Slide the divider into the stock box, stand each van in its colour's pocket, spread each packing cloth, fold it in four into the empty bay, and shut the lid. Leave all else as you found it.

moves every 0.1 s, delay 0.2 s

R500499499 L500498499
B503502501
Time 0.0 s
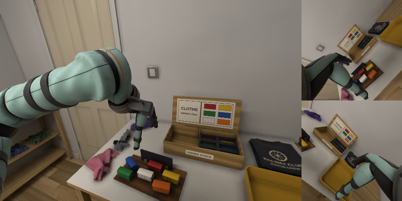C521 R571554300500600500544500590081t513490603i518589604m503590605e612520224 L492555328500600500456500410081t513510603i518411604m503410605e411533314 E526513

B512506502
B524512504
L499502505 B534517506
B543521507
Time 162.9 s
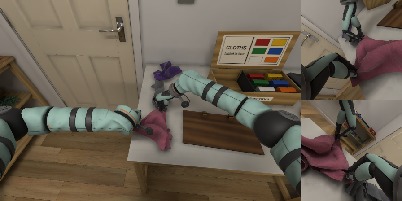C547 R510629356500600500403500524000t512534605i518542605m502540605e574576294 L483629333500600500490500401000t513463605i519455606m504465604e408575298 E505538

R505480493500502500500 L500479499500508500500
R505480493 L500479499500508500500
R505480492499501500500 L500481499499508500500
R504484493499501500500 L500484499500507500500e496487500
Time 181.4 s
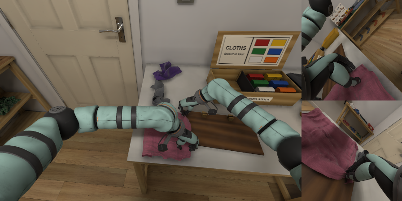C547 R537636354500600500405500531000t512534605i518542606m502540605e589587283 L531633309499600500400499505026t513480604i518442605m504441605e436581303 E505538

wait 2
L499502498
L499505497
L500506496
L500507496501499499500
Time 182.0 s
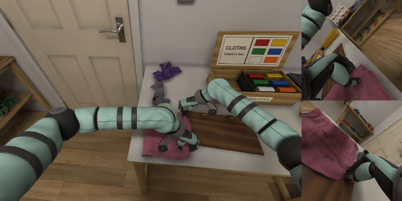C547 R537636354500600500405500531000t512534605i518542606m502540605e589587283 L531634309499600500400499505026t513480604i518442605m504441605e436583302 E505538

L500507496
L500506496
L500504498
L499502498
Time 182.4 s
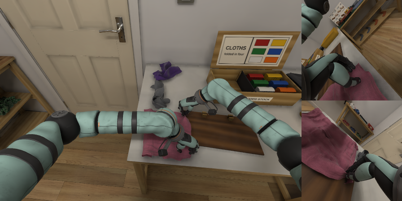C547 R537636354500600500405500531000t512534605i518542606m502540605e589587283 L531638308500600500400500505026t513480604i518442605m504441605e436585301 E505538

hold
hold
hold
hold
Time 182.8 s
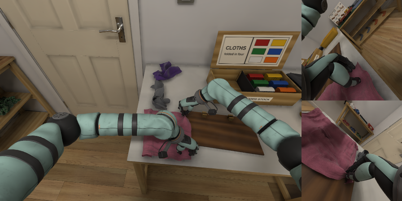C547 R537636354500600500405500531000t512534605i518542606m502540605e589587283 L531639307500600500400500504026t513480604i518442605m504441605e436586301 E505538

hold
hold
L499499499
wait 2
Lt500496500i500504500m500505500
L499501499
Lt500496500i500504500
L499502499t500496500i500504500m500505500
Lt500496500i500504500m500505500
Lt500496500i500505500m500505500
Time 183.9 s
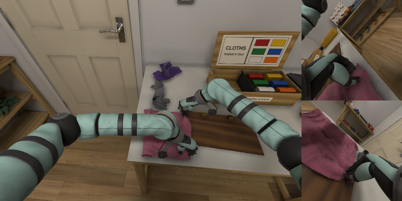C547 R537636354500600500405500531000t512534605i518542606m502540605e589587283 L531639308500600500400500504020t512477604i518445605m504446605e436586301 E505538

Lt500495500i500505500m500505500
L500501500t500495500i500505500m500505500
Lt500494500i500505500m500505500
Lt500494500i500505500m500505500
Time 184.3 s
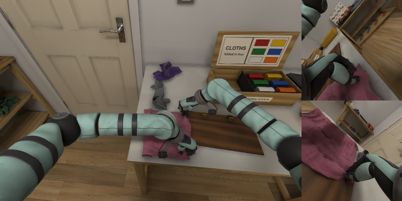C547 R537636354500600500405500531000t512534605i518542606m502540605e589587283 L531639308500600500400500504012t513475605i518449605m504451605e436586301 E505538

Lt500494500i500506500m500505500
Lt500493500i500506500m500505500
Lt500493500i500507499m500505500
Li500503499m500501499
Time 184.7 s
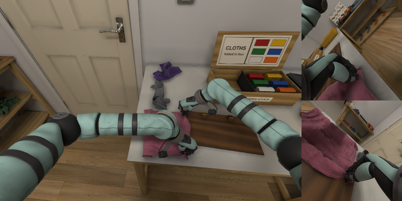C547 R537636354500600500405500531000t512534605i518542606m502540605e589587283 L531639308500600500400500504002t513470605i518455606m503457605e437586301 E505538

L499501499t501484494i499509496m500505497
Lt503474489i498516493m501509495
Lt504467484i497519490m501512494
hold
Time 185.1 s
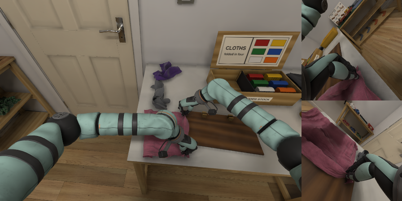C547 R537636354500600500405500531000t512534605i518542606m502540605e589587283 L531639308500600500400500504000t512469606i518459605m503458606e436586301 E505538

L500501499t504468484
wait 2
L500502499
hold
L499501499
hold
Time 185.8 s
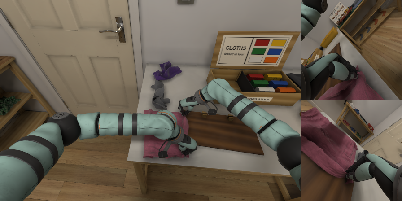C547 R537636354500600500405500531000t512534605i518542606m502540605e589587283 L531639308500600500400500504000t512467606i518460605m504460606e437586301 E505538

hold
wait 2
R498493499 L498496499
R495487499 L496489499
R492480500 L494480499
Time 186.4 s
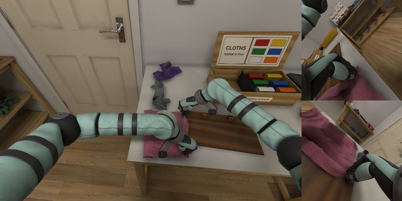C547 R537636354500600500405500531000t512534605i518542606m502540605e589587283 L531639308500600500400500505000t512467606i518460605m504460606e436586301 E505538

R490474500 L491473498
R489471500 L490469498
R488470500 L490468499
R487470500 L489469499
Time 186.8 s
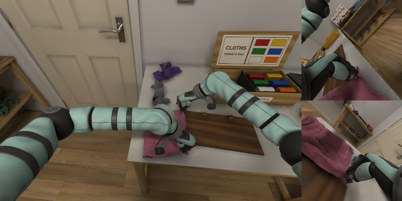C547 R533627354500600500405500531000t512534605i518542606m502540605e590584284 L528630307500600501400500504000t512467605i518460605m504460606e433581303 E505538

R486470500 L487469499
R484471500 L485469499
R482472500 L483471499
R481473500 L482472499
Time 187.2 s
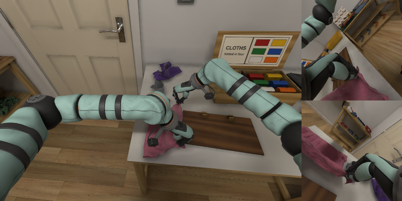C547 R527614355500600500405500531000t512534605i518542606m502540605e589578288 L523616307501600501400500504000t512467605i518460605m504460606e428572305 E505538

R480474501 L481473499
R479475501 L479474500
R478476500 L478475500
R478476500 L478475500
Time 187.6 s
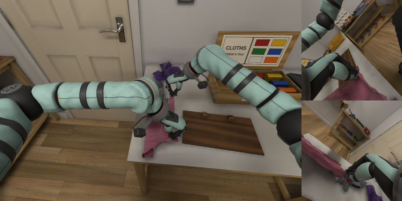C547 R518602356500600500405500531000t512534605i518542606m502540605e583570293 L514603307501600501400501504000t512467605i518460605m504460606e418562305 E505538

R478476501 L478475500
R478476501 L478476499
R479476500 L478476500
R480477500 L479478500
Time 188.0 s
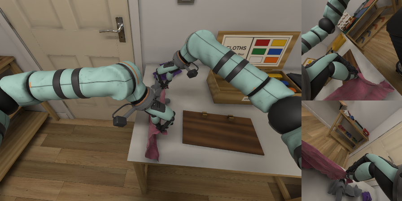C547 R509593356500600500405500531000t512534605i518542606m502540605e578565296 L505594308501600501400501504000t512467605i518460605m504460606e411556303 E505538

R482479500 L482479499
R486483500 L485483499
R489487500 L489487499
R493491500 L493491499
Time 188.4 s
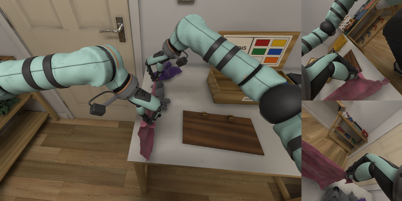C547 R500583357500600500405500531000t512534605i518542606m502540605e569557299 L495584308501600501400501505000t512467605i518460605m504460606e401548298 E505538

R496494499 L496493499
R499496499 L499496499
hold
hold
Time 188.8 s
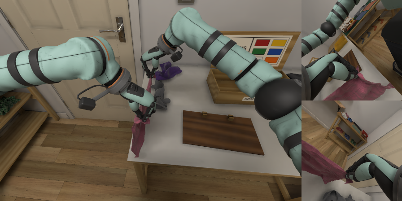C547 R497581357500600500405500531000t512534605i518542606m502540605e567556299 L493581308501600500400501505000t511467605i518460605m504459606e399547297 E505538

hold
hold
hold
hold
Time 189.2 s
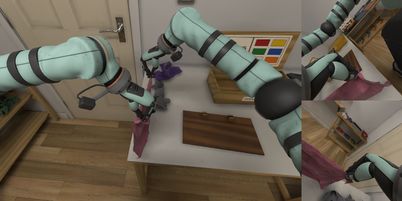C547 R497581357500600500405500531000t512534605i518542606m502540605e567556299 L493581308500600500400500505000t511467605i518460605m504459606e399547297 E505538

hold
hold
hold
hold
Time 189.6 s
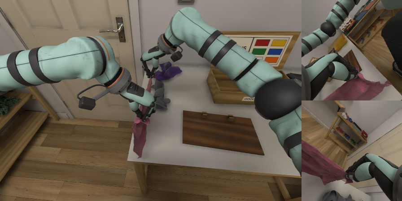C547 R497581357500600500405500531000t512534605i518542606m502540605e567556299 L493581308500600500400500505000t511467605i518460605m504459606e399547297 E505538

hold
hold
hold
hold
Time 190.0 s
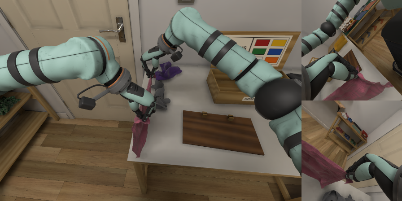C547 R497581357500600500405500531000t512534605i518542606m502540605e567556299 L493581308500600500400500505000t511467605i518460605m504459606e399547297 E505538

hold
hold
hold
hold
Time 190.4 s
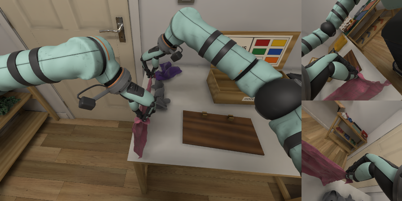C547 R497581357500600500405500531000t512534605i518542606m502540605e567556299 L493581308500600500400500505000t511467605i518460605m504459606e399547297 E505538

hold
hold
hold
hold
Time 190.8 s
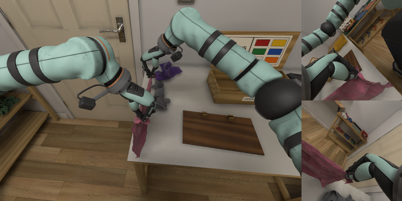C547 R497581357500600500405500531000t512534605i518542606m502540605e567556299 L493581308500600500400500505000t511467605i518460605m504459606e399547297 E505538

hold
hold
hold
R497498499 L496499499
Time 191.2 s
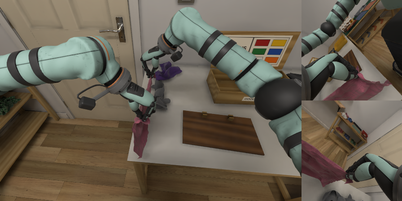C547 R497581357500600500405500531000t512534605i518542606m502540605e567556299 L493581308500600500400500505000t511467605i518460605m504459606e399547297 E505538

R492499499 L491499499
R485500499 L485499499
R482501500 L483500500
R492505500 L492505499
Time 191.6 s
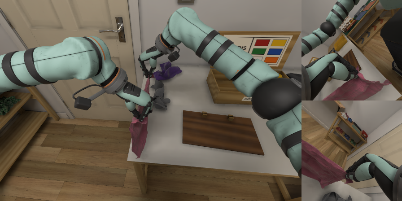C547 R493581357500600500405500531000t512534605i518542606m502540605e563555299 L489581309500600500400500505000t511467605i518460605m504459606e395547294 E505538

R504510498 L504510498500500501500
R515512497 L515512498
R520513497 L521512497
R521513497 L521513497
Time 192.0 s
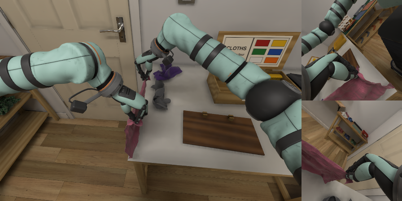C547 R494585357500600500405500531000t512534605i518542606m502540605e565558299 L489586309500600500400500505000t511467605i518460605m504459606e397549295 E505538

R520513497 L519514497
R518514497 L518515496
R517515497 L518515496
R518515498 L519515497
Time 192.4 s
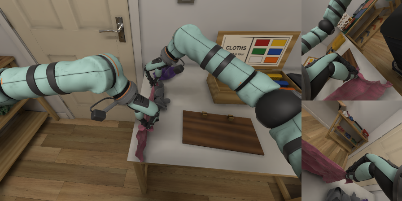C547 R501591356500600500405500531000t512534605i518542606m502540605e570562298 L496592308499600500400499505000t511467605i518460605m504459606e401552298 E505538

R518515498 L519515497
R518515497 L518516497
R518514497 L518516497
R518514498 L518516496
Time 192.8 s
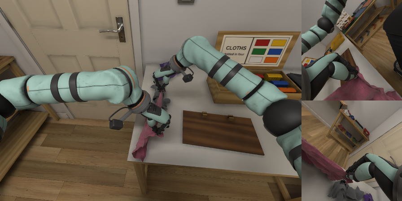C547 R509600356500600500405500531000t512534605i518542606m502540605e577569295 L505600307499600500400499505000t511467605i518460605m504459606e410559302 E505538

R517515497 L518515497
R517516497 L518515497
R517515498 L518516497
R517515498 L518516497
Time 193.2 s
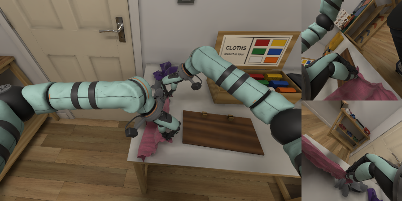C547 R517607355500600500405500531000t512534605i518542606m502540605e583573292 L513607307499600500400499505000t511467605i518460605m504459606e417564305 E505538

R517516498 L517517496
R516516497 L516517496
R515516497 L516517497
R515516498 L515517497
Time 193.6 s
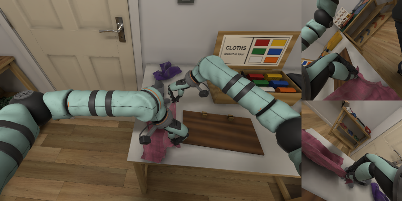C547 R524614355500600500405500531000t512534605i518542606m502540605e586577289 L519614306499600500400499505000t511467605i518460605m504459606e423569305 E505538

R515517498 L515518497
R514517498 L515518497
R513517498 L514519497
R513518498 L513519497
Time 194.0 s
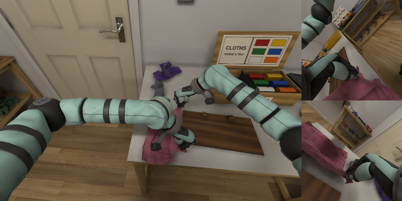C547 R531623354500600500405500531000t512534605i518542606m502540605e590582285 L527624305499600500400499505000t511467605i518460605m504459606e431576305 E505538

R513518498 L513518497
R512516498 L513517497
R511515498 L512516497
R509512498 L509513497
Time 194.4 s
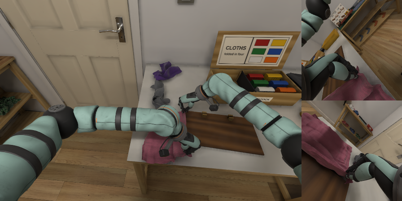C547 R537631353500600500405500531000t512534605i518542606m502540605e591585283 L532632305499600500400499505000t511467605i518460605m504459606e436580303 E505538

R507508499 L506509498
R504505499 L504506498
R502502499 L503503498
hold
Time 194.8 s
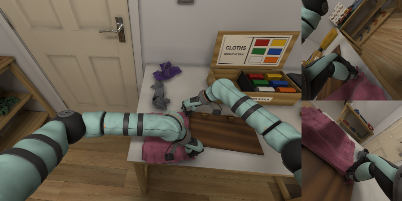C547 R541636353500600500405500531000t512534605i518542606m502540605e591588281 L536637305499600500400499505000t511467605i518460605m504459606e440584302 E505538

hold
hold
R499496499500500496500 L499496499499500496500
R498493499500500492500 L499492500499500491500
R497491499499500490500 L499490500499499489500
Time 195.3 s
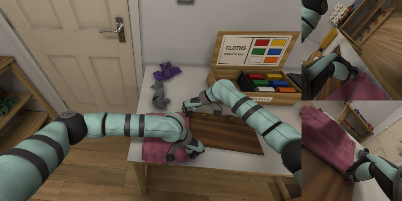C547 R541637353501600500405501531000t512534605i518542605m502540604e591587281 L537638305501600500400500505000t511467605i518460605m504459606e440586301 E505538

R498489498499500488500 L498489500499499488500
R498489498499500488500 L498488501499500488500
R498489498499500488500 L499489500499500488500
R498489498499500488500t504528486 L499490501499500488500
